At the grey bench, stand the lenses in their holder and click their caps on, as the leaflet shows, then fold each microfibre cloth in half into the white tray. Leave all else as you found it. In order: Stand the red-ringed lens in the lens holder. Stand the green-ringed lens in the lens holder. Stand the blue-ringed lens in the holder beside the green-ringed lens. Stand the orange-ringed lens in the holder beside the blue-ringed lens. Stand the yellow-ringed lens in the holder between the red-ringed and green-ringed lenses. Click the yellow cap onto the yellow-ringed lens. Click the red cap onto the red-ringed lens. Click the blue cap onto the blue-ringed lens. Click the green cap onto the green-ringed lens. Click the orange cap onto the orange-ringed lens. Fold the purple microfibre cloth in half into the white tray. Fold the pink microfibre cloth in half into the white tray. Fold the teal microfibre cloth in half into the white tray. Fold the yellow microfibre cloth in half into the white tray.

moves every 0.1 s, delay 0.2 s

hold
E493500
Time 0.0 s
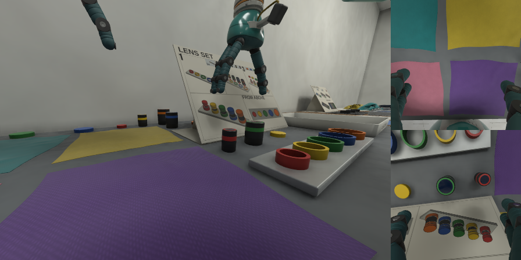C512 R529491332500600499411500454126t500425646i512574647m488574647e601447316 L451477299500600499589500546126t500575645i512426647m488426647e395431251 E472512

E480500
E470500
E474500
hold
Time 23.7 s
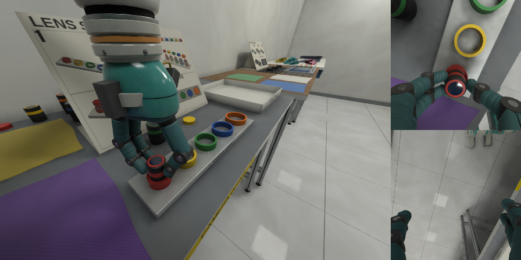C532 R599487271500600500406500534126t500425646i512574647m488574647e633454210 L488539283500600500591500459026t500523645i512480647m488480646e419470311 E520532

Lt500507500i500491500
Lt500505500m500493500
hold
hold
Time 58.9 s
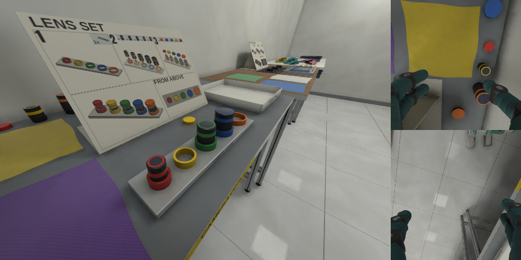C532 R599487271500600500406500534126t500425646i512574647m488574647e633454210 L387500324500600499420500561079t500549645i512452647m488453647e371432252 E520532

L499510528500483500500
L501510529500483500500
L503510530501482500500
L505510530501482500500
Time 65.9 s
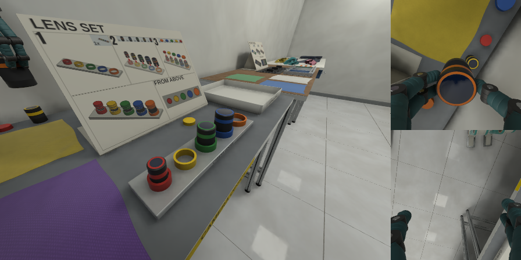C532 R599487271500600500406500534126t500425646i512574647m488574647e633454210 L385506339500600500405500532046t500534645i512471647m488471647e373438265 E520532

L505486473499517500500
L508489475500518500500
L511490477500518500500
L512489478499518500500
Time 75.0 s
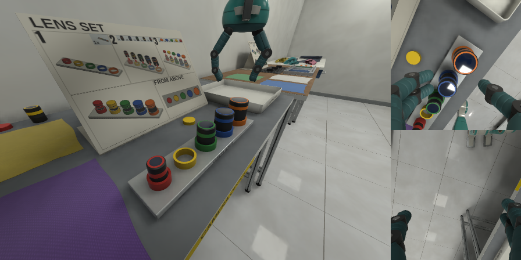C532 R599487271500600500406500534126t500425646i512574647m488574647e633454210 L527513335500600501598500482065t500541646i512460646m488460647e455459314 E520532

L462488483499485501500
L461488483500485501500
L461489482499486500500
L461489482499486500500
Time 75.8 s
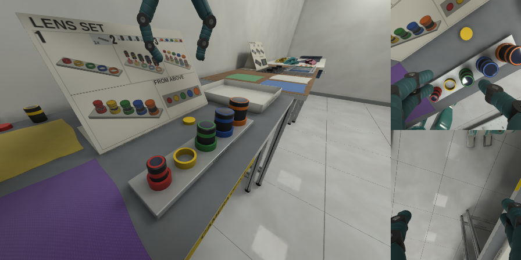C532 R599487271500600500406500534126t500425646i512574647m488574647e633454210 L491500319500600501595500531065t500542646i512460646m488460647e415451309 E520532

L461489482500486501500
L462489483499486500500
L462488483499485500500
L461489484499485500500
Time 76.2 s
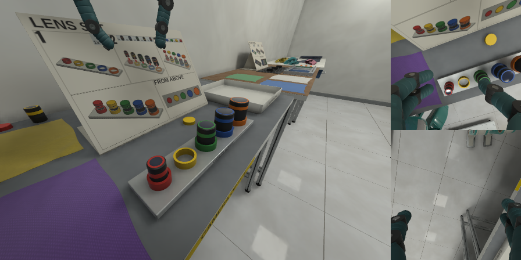C532 R599487271500600500406500534126t500425646i512574647m488574647e633454210 L474495311500600501586499550065t500542646i512460646m488460647e398446299 E520532

L460490485499486500500
L460492487499486501500
L462494490500484501500
L465496492500483500500
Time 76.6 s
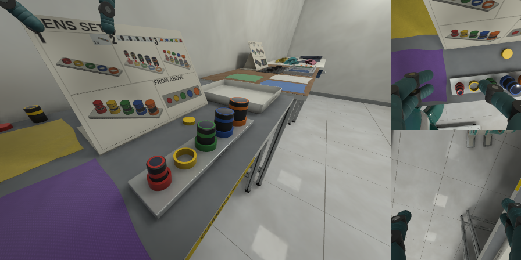C532 R599487271500600500406500534126t500425646i512574647m488574647e633454210 L457490304501600500573499568065t500542646i512460646m488460647e383440282 E520532

L466496494499483500500
L466497495499482500500
L465498496500482500500e486493460
L465499497500482500500e489494461
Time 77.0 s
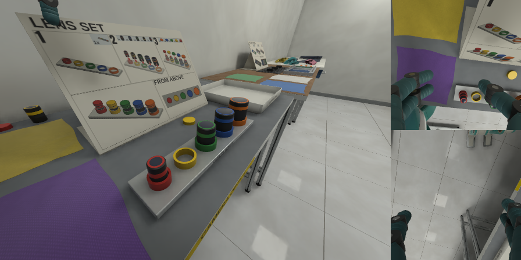C532 R599487271500600500406500534126t500425646i512574647m488574647e633454210 L441488301500600500553500585065t500542646i512460646m488460647e374435264 E520532

L465499498500483500500
L465500498500483501500
L466500500500482501500
L467502503500482500500
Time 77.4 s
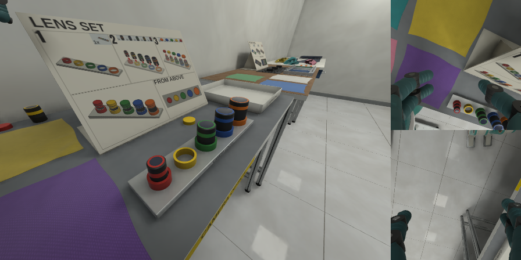C532 R599487271500600500406500534126t500425646i512574647m488574647e633454210 L425488299501600500528500596065t500542646i512460646m488460647e370432247 E520532

L468503505500482500500
L470505507500482500500
L472506510500483500500e500500494
L473507513500483501500
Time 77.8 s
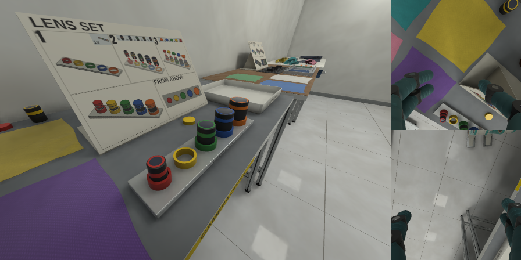C532 R599487271500600500406500534126t500425646i512574647m488574647e633454210 L411489301500600500500500600065t500542646i512460646m488460647e370429237 E520532

L475508516500482501500
L476510517500482500500
L477511519500483500500
L478512520500483500500
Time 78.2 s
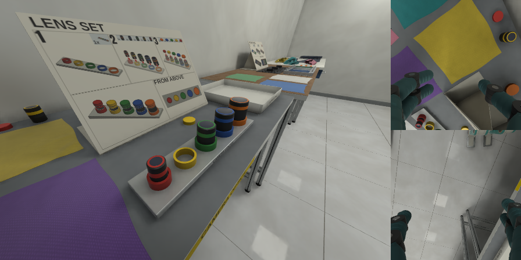C532 R599487271500600500406500534126t500425646i512574647m488574647e633454210 L400492306500600500477500597065t500542646i512460646m488460647e370429238 E520532

L479512521501482501500
L480512521501482501500
L482512521500483500500
L483513521500483500500
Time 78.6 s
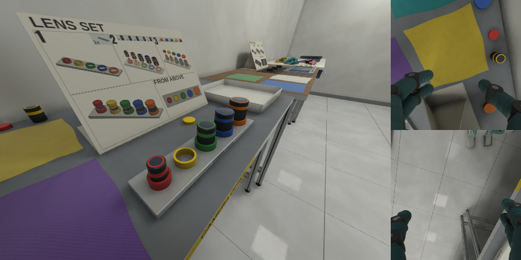C532 R599487271500600500406500534126t500425646i512574647m488574647e633454210 L390497315500600500451500587065t500542646i512460646m488460647e370429243 E520532

L485513522501482500500
L486513522501482500500
L487513522500482500500
L489514521500483500500
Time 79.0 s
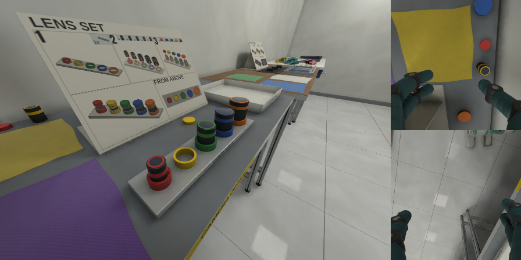C532 R599487271500600500406500534126t500425646i512574647m488574647e633454210 L383503324500600500430500571065t500542646i512460646m488460647e371432251 E520532

L491514521500483501500
L492514521500482501500
L493513519500483500500
L493512516501484500500
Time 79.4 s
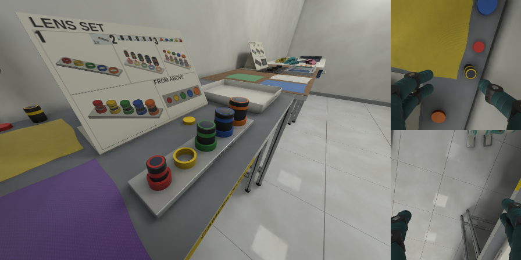C532 R599487271500600500406500534126t500425646i512574647m488574647e633454210 L378509334500600500413500550065t500542646i512460646m488460647e372436260 E520532

L495511512501486500500
L497509509500489500500
L497510508500493501500
L497512508
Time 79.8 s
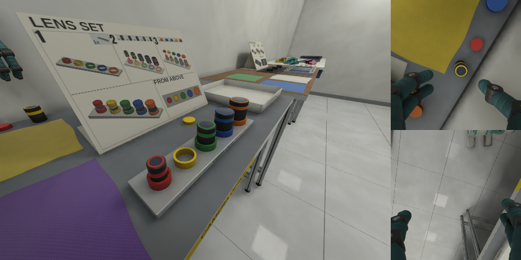C532 R599487271500600500406500534126t500425646i512574647m488574647e633454210 L375515341501600500403501525065t500542646i512460646m488460647e374441269 E520532

L497514507
L498515505
L499515503
L500516501
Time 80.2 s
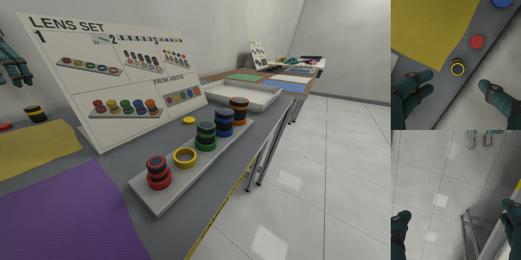C532 R599487271500600500406500534126t500425646i512574647m488574647e633454210 L373520344500600500402500521065t500542646i512460646m488460647e375444272 E520532

L500515501
L500513500
L500508500
hold
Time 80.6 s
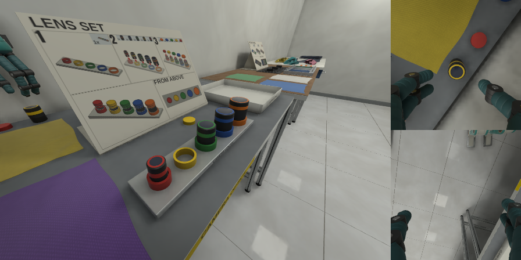C532 R599487271500600500406500534126t500425646i512574647m488574647e633454210 L373526345500600500402500521065t500542646i512460646m488460647e375445274 E520532

hold
hold
L500504500
L500510501
L499513501
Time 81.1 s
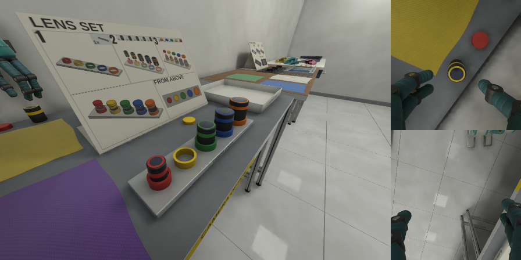C532 R599487271500600500406500534126t500425646i512574647m488574647e633454210 L373529345500600500402500521065t500542646i512460646m488460647e375446274 E520532

L499512501
L500512500
L500512500
L500512500
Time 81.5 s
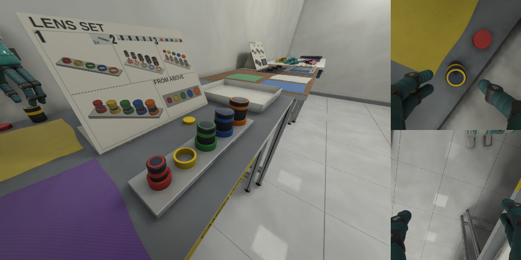C532 R599487271500600500406500534126t500425646i512574647m488574647e633454210 L373534345500600500402500521065t500542646i512460646m488460647e375448275 E520532

L500513500
L500512500
L500510500
L500506500
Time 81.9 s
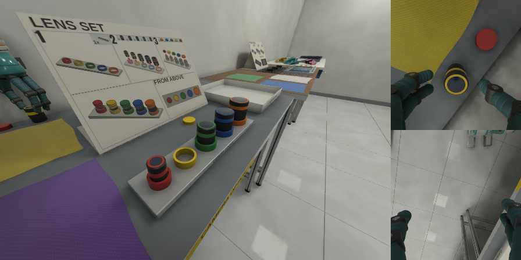C532 R599487271500600500406500534126t500425646i512574647m488574647e633454210 L373540345500600500402500521065t500542646i512460646m488460647e376450277 E520532

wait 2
Lt500496500i500504500m500504500
Lt500495500i500505500m500505500
Lt500495500i500505500m500505500
Lt500495500i500505500m500505500
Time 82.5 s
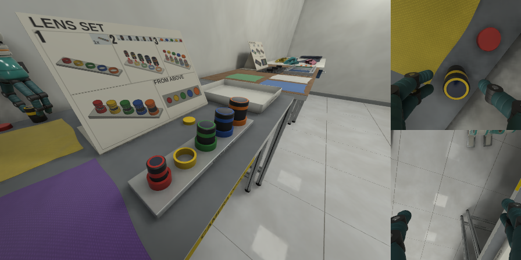C532 R599487271500600500406500534126t500425646i512574647m488574647e633454210 L373542345500600500402500521064t500541646i512460646m488460647e376451277 E520532

Lt500495500i500505500m500505500
Lt500495500i500505500m500505500
Lt500495500i500505500m500505500
Lt500495500i500505500m500505500
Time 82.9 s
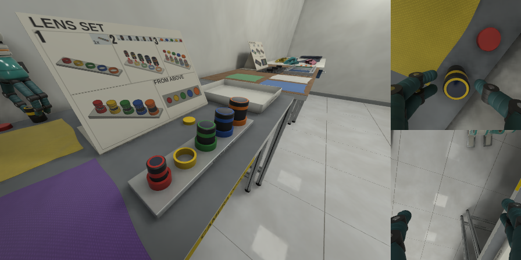C532 R599487271500600500406500534126t500425646i512574647m488574647e633454210 L373542345500600500402500521050t500534646i512467646m488467647e376451277 E520532

Lt500495500i500505500m500505500
Lt500495500i500505500m500505500
Lt500495500i500505500m500505500
Lt500495500i500505500m500505500
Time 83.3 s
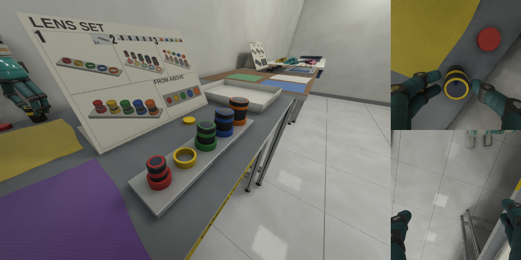C532 R599487271500600500406500534126t500425646i512574647m488574647e633454210 L373541345500600500402500521040t500529646i512472647m488472647e376451277 E520532

Lt500500499i500505500m500505500
Lt500501500i500505500m500505500
Li500499500m500506500
Lt500496499i500501499m500501499
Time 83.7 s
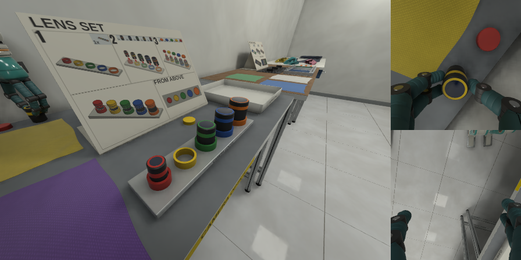C532 R599487271500600500406500534126t500425646i512574647m488574647e633454210 L373541345500600500402500521031t500526646i512477647m488478647e376451277 E520532

Lt500492498i500502499m500502499
Lt500491498i500504499
Lt500494499
Lm500504499
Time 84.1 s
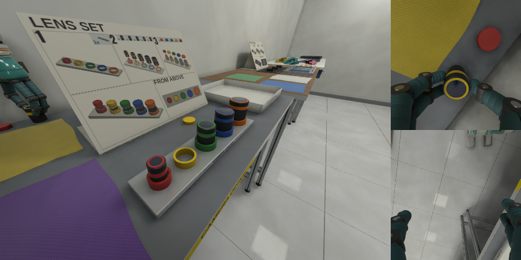C532 R599487271500600500406500534126t500425646i512574647m488574647e633454210 L373542345500600500402500521030t500525645i512478646m488478647e376451277 E520532

hold
hold
L501493500t500492497i500506498m500506498
L501484500
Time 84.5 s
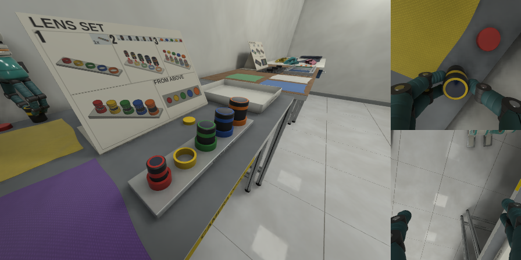C532 R599487271500600500406500534126t500425646i512574647m488574647e633454210 L373541345500600500402500521029t500525646i512478646m488478647e376451277 E520532

L500474499t500491497i500507498m500507498
L501467498
L503462493t500490497i500508498m500508498
L505462488500501500500t500489497i500509498
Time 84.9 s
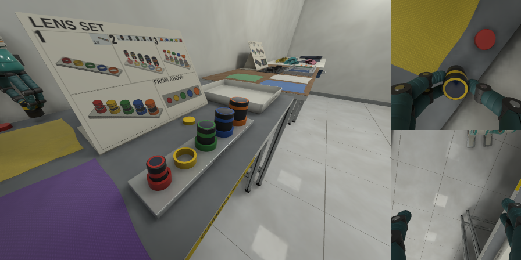C532 R599487271500600500406500534126t500425646i512574647m488574647e633454210 L373533345500600500402500521029t500524645i512478646m488479647e375447274 E520532

L506469486500507500500
L506478486500514499500
L507483486499518499500
L507483484499518500500
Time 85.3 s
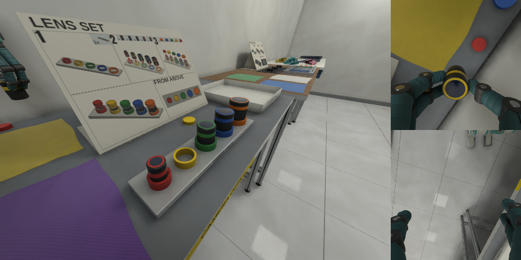C532 R599487271500600500406500534126t500425646i512574647m488574647e633454210 L375520341499600500403499525028t500524645i512479646m488479647e373441268 E520532

L508483482500518500500e495492481
L509483480500518500500
L510484480500518500500
L509484479500518500500
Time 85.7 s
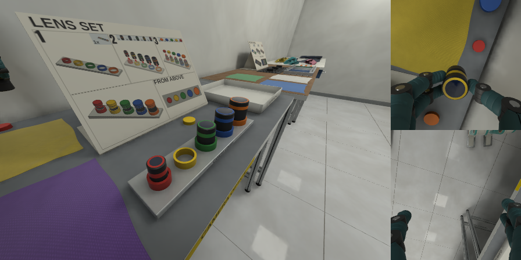C532 R599487271500600500406500534126t500425646i512574647m488574647e633454210 L379511333500600500416500554028t500524645i512478646m488479647e371435258 E520532

L511484479500518500500
L513485480499517500500
L514486480499518500500
L514486480500518500500
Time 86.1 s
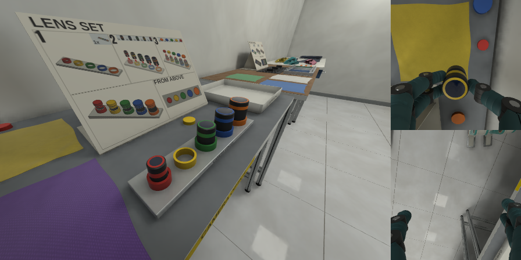C532 R599487271500600500406500534126t500425646i512574647m488574647e633454210 L383505325500600501431499572028t500524645i512478646m488479647e370432251 E520532

L515486481500518500500
L516487481499518500500
L518488482499518500500
L518489482500517500500
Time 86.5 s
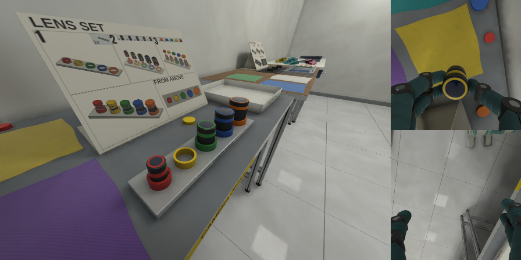C532 R599487271500600500406500534126t500425646i512574647m488574647e633454210 L389499316499600501453499588028t500524645i512478646m488479647e370430244 E520532

L519489482500517499500e498502488
L520489483499518499500
L520491484499518500500
L521492486500518500500
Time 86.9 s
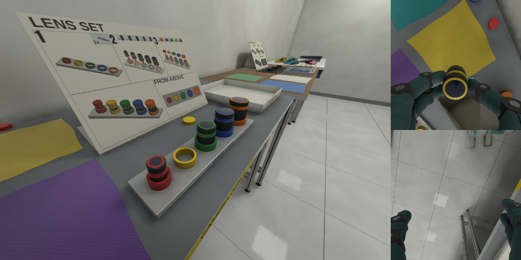C532 R599487271500600500406500534126t500425646i512574647m488574647e633454210 L398493307500600500482500598028t500524645i512478646m488479647e370429237 E520532

L522493488500518500500
L524494490500517500500
L525496492499517500500
L526497494499518500500
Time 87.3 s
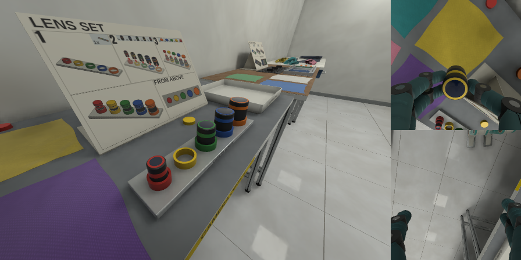C532 R599487271500600500406500534126t500425646i512574647m488574647e633454210 L408490301500600501510500600028t500524645i512478646m488479647e369430237 E520532

L529498497500518499500
L530499498500518499500
L530500500500518500500
L530501502500517500500
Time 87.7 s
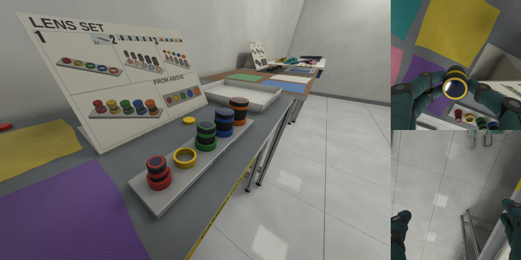C532 R599487271500600500406500534126t500425646i512574647m488574647e633454210 L420488299500600500536500593028t500524645i512478646m488479647e370431245 E520532

L532503504500518500500
L532503504500518500500
L531503503500517500500
L531503502500518500500
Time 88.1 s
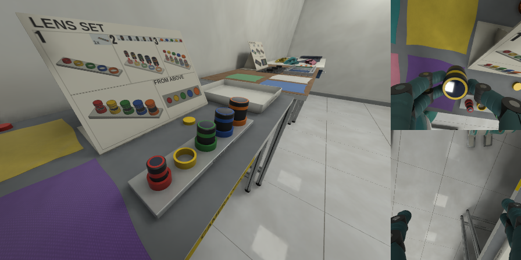C532 R599487271500600500406500534126t500425646i512574647m488574647e633454210 L432489299500600500558500582028t500524645i512478646m488479647e371433256 E520532

L531504502500518499500
L531505502500518499500
L530507500500518500500
L529507500500517500500e520506530
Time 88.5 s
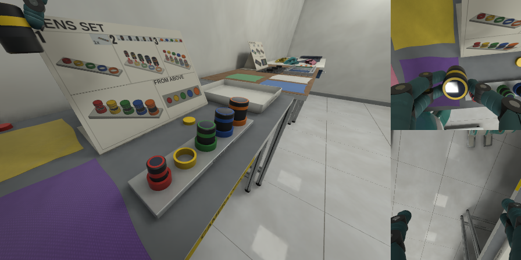C532 R599487271500600500406500534126t500425646i512574647m488574647e633454210 L448491301500600500580500560028t500524645i512478646m488479647e379439276 E520532

L528508499500517500500e520505527
L527508498500518500500
L527510497500518500500
L527510498500518499500
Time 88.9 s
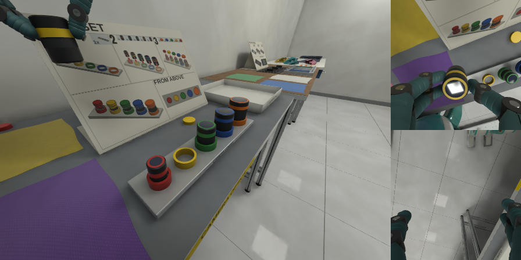C532 R599487271500600500406500534126t500425646i512574647m488574647e633454210 L461495300500600500593500536028t500524645i512478646m488479647e388442289 E520532

L526511497500518499500
L526511496500517500500
L526511496500517500500
L526511496500518500500
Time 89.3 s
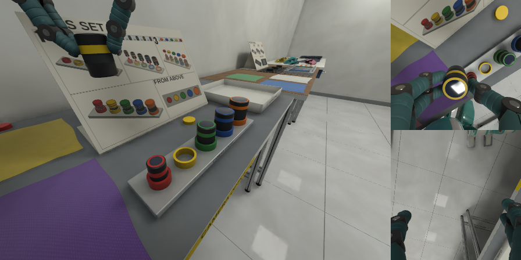C532 R599486271500600500406500534126t500425646i512574647m488574647e633454210 L471498299500600500599500513028t500524645i512478646m488479647e396445297 E520532

L526512496500518500500
L525512496500518500500
L523512497500518499500t500490497i500510496
L521512497501517499500
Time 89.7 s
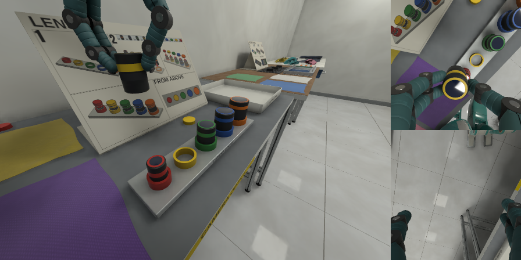C532 R599486271500600500406500534126t500425646i512574647m488574647e633454210 L483504297500600500599500485028t500524645i512478646m488479647e408450306 E520532

L517512497501516500500
L514511498500515500500
L512511499500510500500
L510511499500506500500e511504503
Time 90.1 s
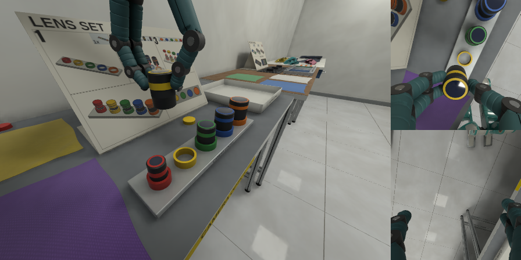C532 R599486271500600500406500534126t500425646i512574647m488574647e633454210 L492509296500600500592500460028t500524645i512479646m488479647e419455311 E520532

L509513498
L509515498
L506517499
L504517500
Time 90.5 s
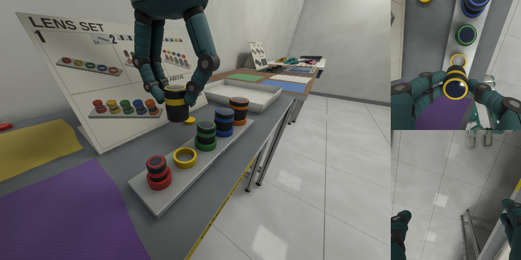C532 R599486271500600500406500534126t500425646i512574647m488574647e633454210 L497515295500600500587500450028t500524645i512479646m488479647e424458312 E520532

L502518500
L501518500
L500518500
L499518500
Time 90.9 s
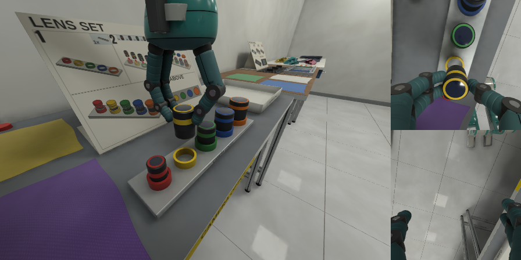C532 R599487271500600500406500534126t500425646i512574647m488574647e633454210 L499523295500600500587500450028t500524645i512479646m488479647e426463313 E520532

L500517500
L500514500
L500508500
hold
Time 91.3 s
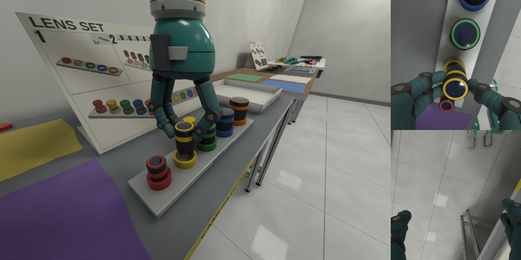C532 R599487271500600500406500534126t500425646i512574647m488574647e633454210 L499531295500600500587500450028t500524645i512479646m488479647e426469312 E520532

hold
hold
L498501500
L497503500
L498505500
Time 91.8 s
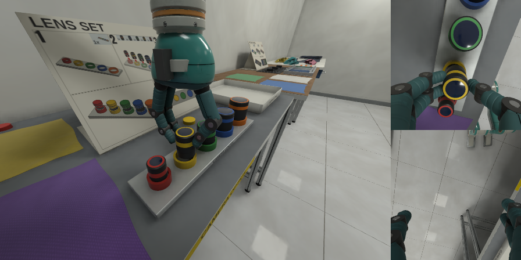C532 R599487271500600500406500534126t500425646i512574647m488574647e633454210 L499533295500600500587500450028t500524645i512479646m488479647e426470312 E520532

L500506500
L500506500
L500505500
L500505500
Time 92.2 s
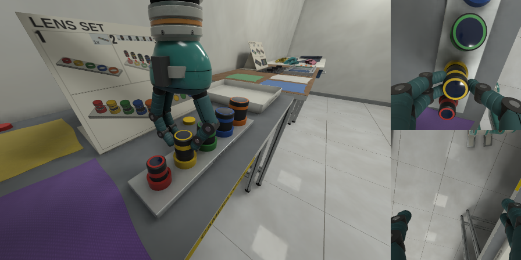C532 R599487271500600500406500534126t500425646i512574647m488574647e633454210 L498535295500600500587500450028t500524645i512479646m488479647e425471312 E520532

L500506500
L500506500
L500505500
hold
